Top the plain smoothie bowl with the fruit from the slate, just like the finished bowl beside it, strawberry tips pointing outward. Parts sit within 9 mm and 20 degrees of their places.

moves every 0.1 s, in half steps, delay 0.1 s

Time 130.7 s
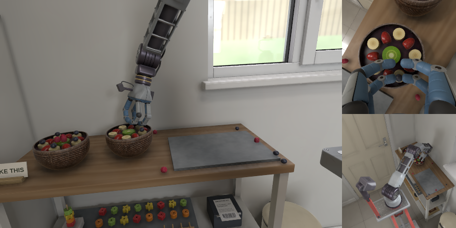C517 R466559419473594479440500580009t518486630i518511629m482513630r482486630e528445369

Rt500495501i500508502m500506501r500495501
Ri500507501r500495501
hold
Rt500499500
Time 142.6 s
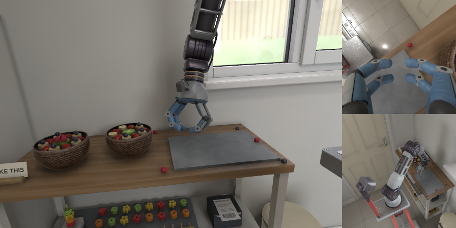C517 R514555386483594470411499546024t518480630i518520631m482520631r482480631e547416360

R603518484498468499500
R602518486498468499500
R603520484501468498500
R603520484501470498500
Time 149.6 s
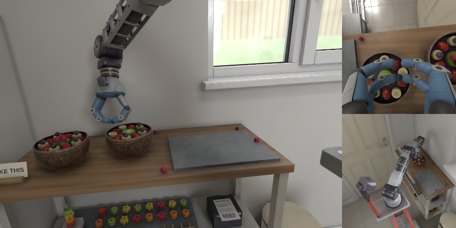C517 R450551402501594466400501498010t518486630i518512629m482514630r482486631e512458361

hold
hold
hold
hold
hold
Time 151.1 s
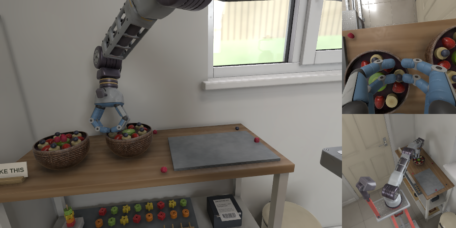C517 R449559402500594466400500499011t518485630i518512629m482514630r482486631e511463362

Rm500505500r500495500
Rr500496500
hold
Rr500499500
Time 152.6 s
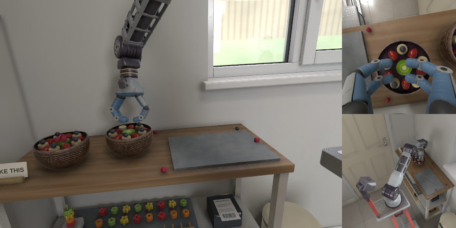C517 R471553411498597477400500507023t518480631i518520630m482520631r482480631e525439364

R600512541523516498500
R600514541524518496500
R598514540525518494500
R598516542526518492500
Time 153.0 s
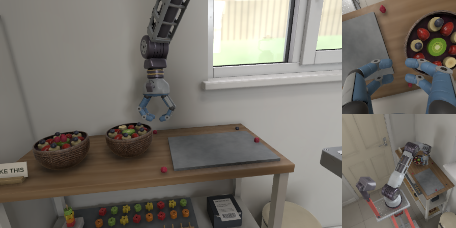C517 R493556420498600494402499519023t518480631i518520630m482520631r482480631e535430365

R598516540526520492500
R598518540526520492500
R600516541527518490500
R598518540526518488500
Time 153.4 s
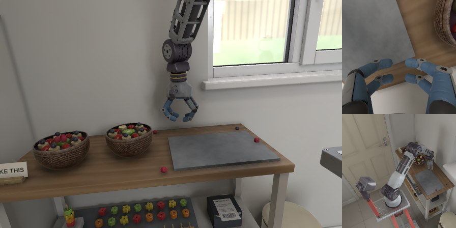C517 R514559430503599512406499533023t518480631i518520630m482520631r482480631e544426367

R599518538525518490500
R598518540523518489500
R601516539521518488500
R599518538521516488500
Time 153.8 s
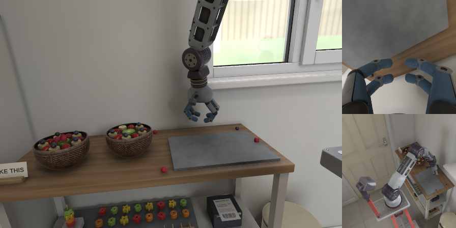C517 R536563438513595528411499545023t518480631i518520630m482520631r482480631e551426371

R600520536521514488500
R599522538519514489500
R596522536516512490500
R590522534512510493500
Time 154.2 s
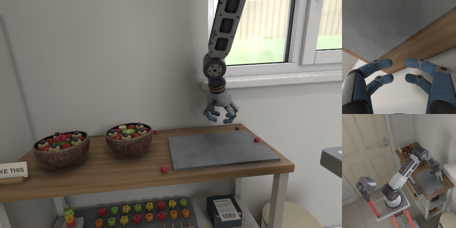C517 R557567446523590538416499554023t518480631i518520630m482520631r482480631e559430377

R572518525507506494500
R551512518504504495500
R524508509
hold
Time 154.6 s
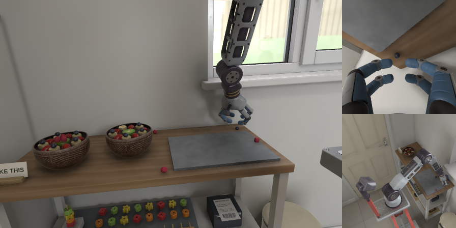C517 R571571451528587541418500557023t518480631i518520630m482520631r482480631e564434380

R500500500
hold
R500502500
R502514505
R505526509
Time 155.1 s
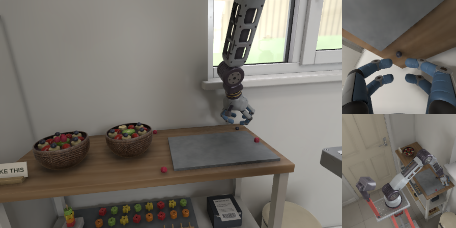C517 R572571451528587541418500557023t518480631i518520630m482520631r482480631e564435381

R506530510
R506526510
R505518509
R504512506
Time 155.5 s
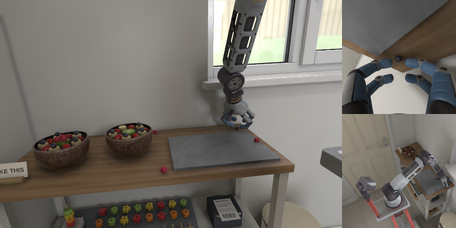C517 R573577453528587541418500557023t518480631i518520630m482520631r482480631e565440383

hold
hold
hold
Rt500504500i500497500m500497500r500504500
Rt500505500i500495500m500495500r500505500
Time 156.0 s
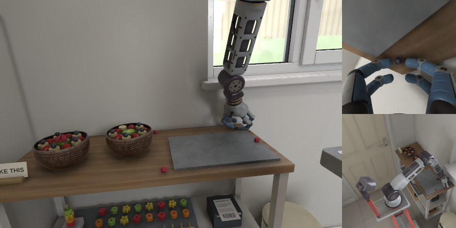C517 R573578454528587541418500557023t518481631i518520630m482520631r482481631e565440384

Rr500505500
Rt500503500i500495500m500495500r500505500
Rt500503500i500495500m500495500r500504500
hold
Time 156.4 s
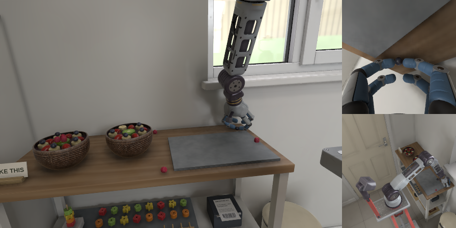C517 R573578454528587541418500557013t518486631i518515631m482515631r482486631e565440384

Rt500499499i500498499m500499499r500501499
Rt500500498i500497498m500499498r500502498
R500500500t500502499i500495498m500497499r500504499
R500498500t500503499i500496498r500503499
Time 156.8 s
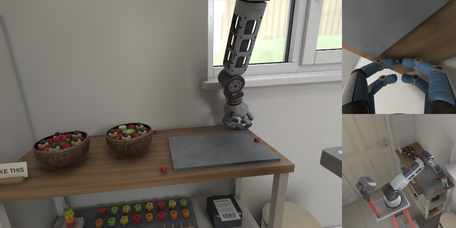C517 R573578454528587541418500557012t518485630i518513630m482512629r482489630e565440384

R496488494i500497499
R491474487
R474456481
R451442477
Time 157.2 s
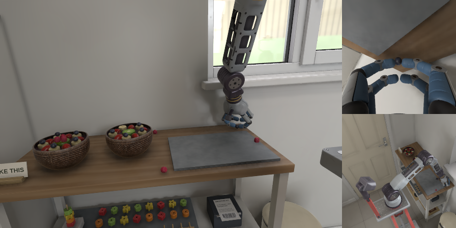C517 R571573452528587541418499557011t518486630i518513630m482509629r482491629e564435381

R429438473
R413444472
R404452474
R399460475
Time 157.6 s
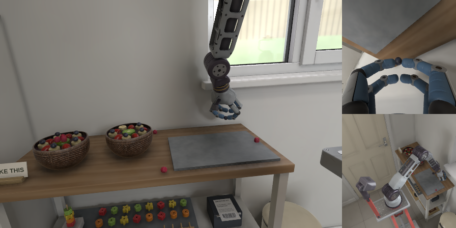C517 R553561446528586542418500557011t518486630i518513630m482509629r482491629e554426372

R397466475
R396472477
R395474479
R393478478
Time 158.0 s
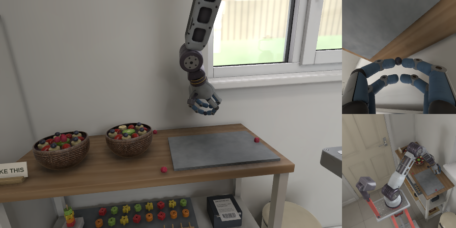C517 R534555441529586541418500557011t518486630i518513630m482509629r482491629e545424367

R391482477
R391486477
R392486480
R392488480
